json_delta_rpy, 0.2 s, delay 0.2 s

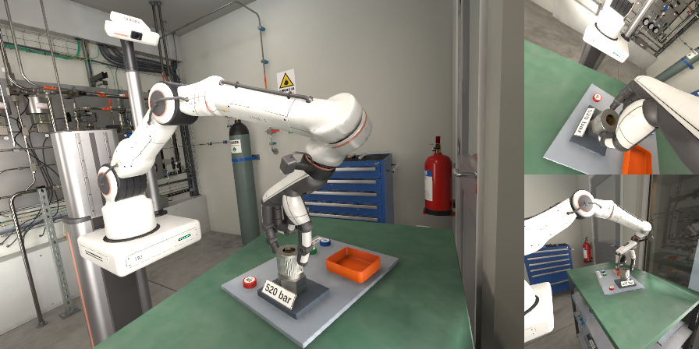R 626 62 115, 0 -2 -100, -96 27 -1, 39, tips 22 24 177, 21 108 178, 8 61 105, -14 57 94, -30 56 84. Base. Camera 915 -380 364, -60 79 -14, 80 59 -10

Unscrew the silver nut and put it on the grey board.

{"arm": {"position": {"x": 0.0, "y": 0.7, "z": 0.2}, "rotation": {"roll": 0.1, "pitch": 0.1, "yaw": -1.0}}}
